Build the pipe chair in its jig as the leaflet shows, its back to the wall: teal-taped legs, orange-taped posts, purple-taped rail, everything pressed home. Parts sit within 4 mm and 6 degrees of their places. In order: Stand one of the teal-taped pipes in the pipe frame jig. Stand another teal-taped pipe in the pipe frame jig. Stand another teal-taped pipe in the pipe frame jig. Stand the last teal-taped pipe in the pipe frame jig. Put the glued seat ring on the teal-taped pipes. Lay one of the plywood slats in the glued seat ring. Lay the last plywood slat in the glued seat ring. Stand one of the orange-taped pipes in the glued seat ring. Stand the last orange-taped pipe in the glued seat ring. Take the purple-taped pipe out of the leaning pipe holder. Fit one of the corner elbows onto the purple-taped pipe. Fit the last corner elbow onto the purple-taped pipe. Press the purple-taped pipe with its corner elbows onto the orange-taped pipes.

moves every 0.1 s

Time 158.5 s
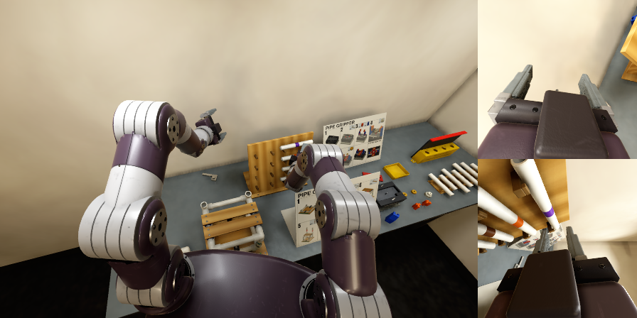C552 R579674403542514590500401516035e552604327 L479635406526536590537582457094e459559312

R497543500492513491500 L476494472490515494500e471487491
R498534498493510494500 L473499466487514496500
R499521498495506496500 L472504461485513498500
R500509498 L470508457484511499500
L468510455483509501500
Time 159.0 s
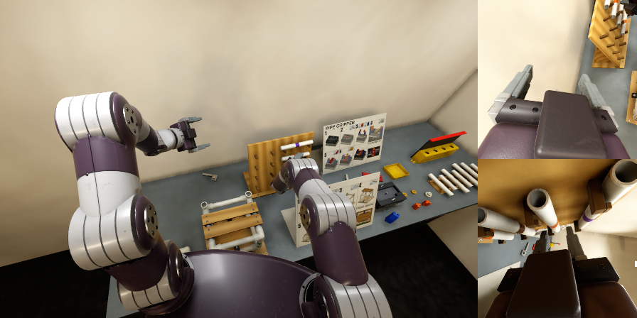C552 R579692403559518579491404528035e546619328 L463635387551551569529566431094e446552305

L467512453481507503500
L466513453481505504500
L465512453481503505500
L467509452482503505500
L470505449483504504500
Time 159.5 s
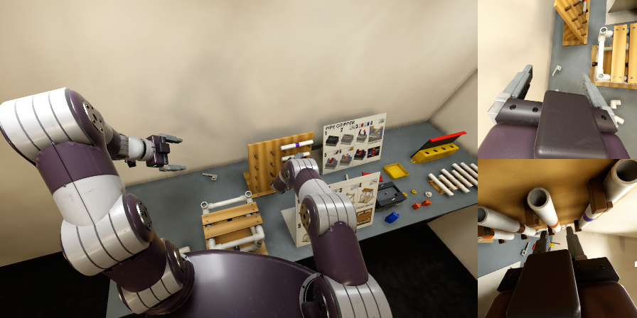C552 R579692404559518579491404528035e546619329 L445641363552572545519542411094e438547298

L473502447483503502500
L475500446482503501500
L476500445481502502500
L476499446481501502500
L480498452483501502500
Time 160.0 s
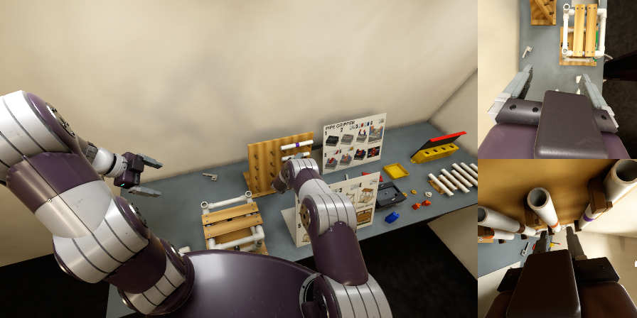C552 R579692404559518579491404528035e546619329 L432641335552583519515513402094e434543289

L485498462486501502500
L491499476491501502500
L497500489
L500500497
hold
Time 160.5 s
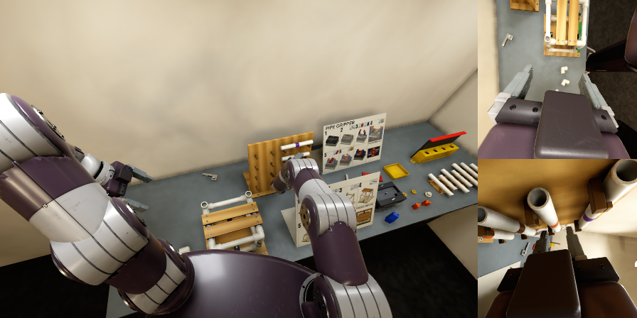C552 R579692404559518579491404528035e546619329 L427641324550586508514500401094e434542287

hold
hold
L501499498
R502499499 L502499498
R503499499 L502499498
hold
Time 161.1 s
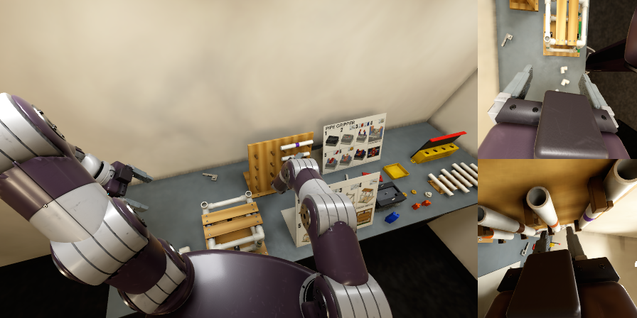C552 R579692404559518579491404528035e547619329 L427641324550586507514500401094e434542287

hold
hold
R501502503500498501500
R501505507500495502500
R500506508500494502500
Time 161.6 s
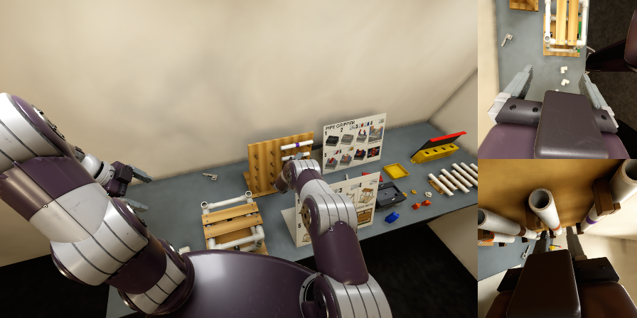C552 R579694406555519581492404528035e548620329 L428641324550586507514500401094e434542287

R499504508499495502500
R499502507499495502500
R499501506500496502500
hold
R500500500500499500500
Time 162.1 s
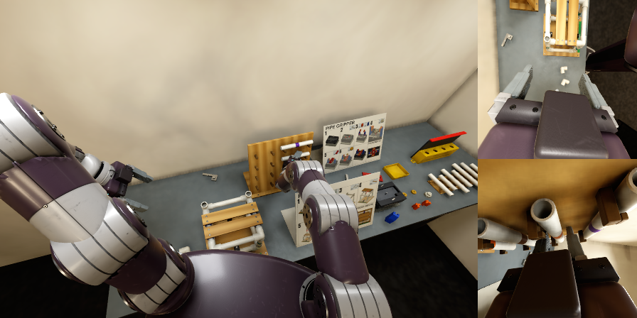C552 R579695409550521584493404528035e550622329 L427641324550586507514500401094e434542287

hold
hold
R501499499500500500464
hold
hold
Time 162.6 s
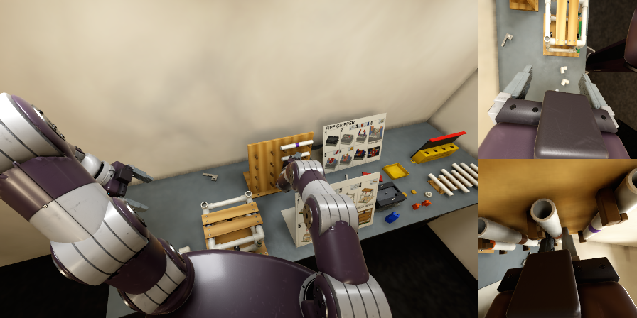C552 R579695409549521585492404528019e550622329 L427641324550586507514500401094e434542287

hold
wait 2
R502492492500504499500
R503483483500508499500
R495478474499509502500
R483477468498507506500
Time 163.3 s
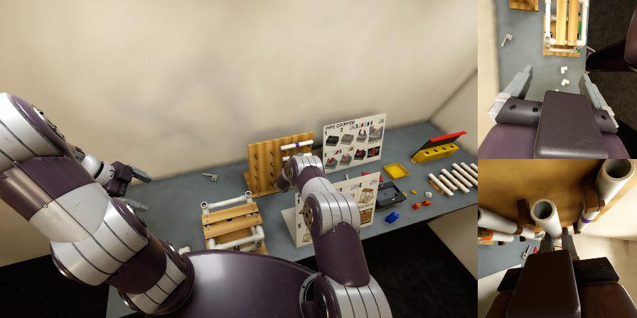C552 R579691405555521581494405529019e547614328 L427641324550586507514500401094e434542286

R470477467496503512500
R462479470495500516500
R458483474494498518500
R457486476494497518500
R456489477494497518500
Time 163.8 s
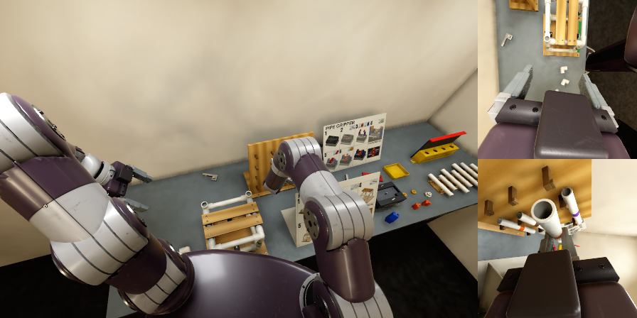C552 R559681388546543577520410538019e536590322 L428641324550586507514500401094e434542287

R454491478494497518500
R453492478493496519500
R452493477493496519500
R452494477494496519500
R451495476494496519500
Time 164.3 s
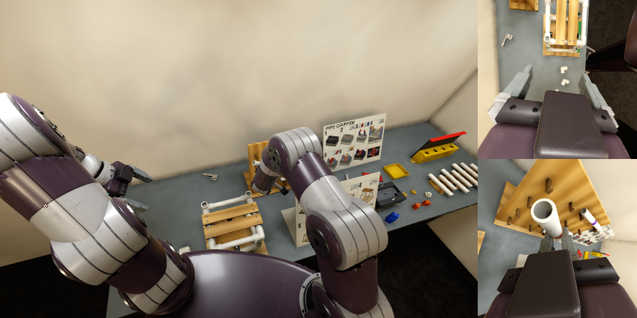C552 R534677377524563574545425549019e528575312 L428641324550586507514500401094e434542287

R450495474493496519500
R450495473493496519500
R450495473494496519500
R450495472494496518500
R449494471493496518500
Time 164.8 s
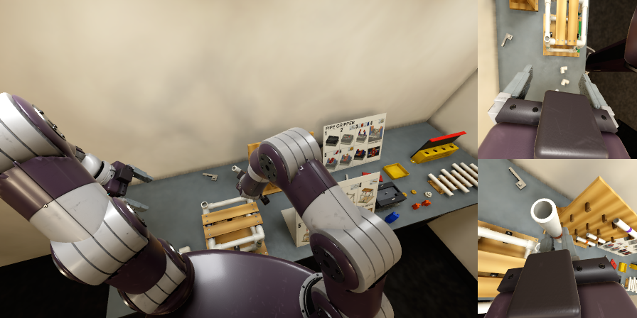C552 R507675363497574567563449559019e522568302 L428641324550586507514500401094e434542287

R448494470493496519500
R449494471494496519500
R450494473494496519500
R450494475493496519500
R450495477493496519500
